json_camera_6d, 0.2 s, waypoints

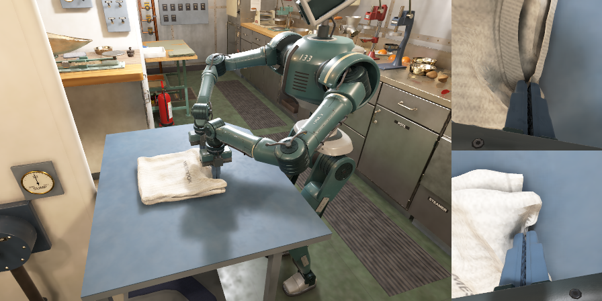R -94 24 1193, 2 85 52, 96 -16 24, 2. L -37 101 1057, 0 85 53, 96 -15 25, 2. Base. Camera 1490, 0 -85 -52
{"right": {"position": [-0.094, 0.024, 1.193], "rotation": [-0.287, -0.498, 0.818, 0.958, -0.164, 0.236], "gripper": 0.002}, "left": {"position": [-0.037, 0.101, 1.057], "rotation": [-0.292, -0.506, 0.812, 0.956, -0.152, 0.249], "gripper": 0.002}, "base": [0.000, 0.000, 0.000]}

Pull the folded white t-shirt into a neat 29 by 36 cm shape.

{"right": {"position": [-0.093, 0.025, 1.194], "rotation": [-0.287, -0.499, 0.818, 0.958, -0.165, 0.235], "gripper": 0.001}, "left": {"position": [-0.037, 0.102, 1.057], "rotation": [-0.292, -0.505, 0.812, 0.956, -0.154, 0.248], "gripper": 0.000}, "base": [0.000, 0.000, 0.000]}
